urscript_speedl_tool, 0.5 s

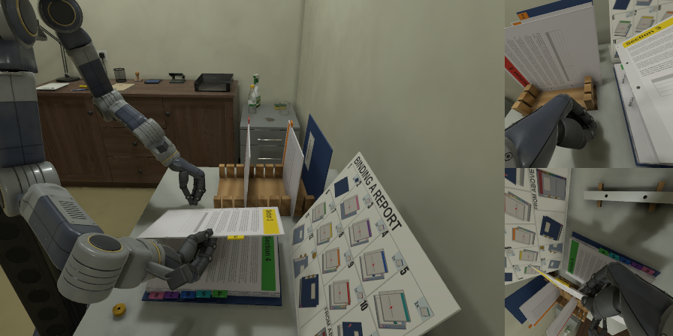R -83 400 445, 41 -2 91, 17 98 -6, 0, tips 15 40 123, 22 54 125, 4 55 124, -13 55 122, -27 55 109. L -174 511 730, 4 92 -39, -93 -10 -34, 0, tips 15 -42 124, 22 -51 126, 4 -49 125, -12 -51 122, -28 -53 109. Base. Camera 561, 0 48 88, 100 -1 0

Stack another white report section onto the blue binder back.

speedl(in_tool([-0.004, 0.021, 0.000, 0.07, 0.03, 0.05]), a=5) # right
rq_move(255) # right
set_thumb([0.000, 0.000, 0.000]) # right
set_index([0.000, 0.000, 0.000]) # right
set_middle([0.000, 0.000, 0.000]) # right
set_ring([0.000, 0.000, 0.000]) # right
set_little([0.000, 0.000, 0.000]) # right
speedl(in_tool([0.000, 0.000, 0.000, 0.00, 0.00, 0.00]), a=5) # left
rq_move(254) # left
set_thumb([0.000, 0.000, 0.000]) # left
set_index([0.000, 0.000, 0.000]) # left
set_middle([0.000, 0.000, 0.000]) # left
set_ring([0.000, 0.000, 0.000]) # left
set_little([0.000, 0.000, 0.000]) # left
set_base([0.000, 0.000, 0.000])
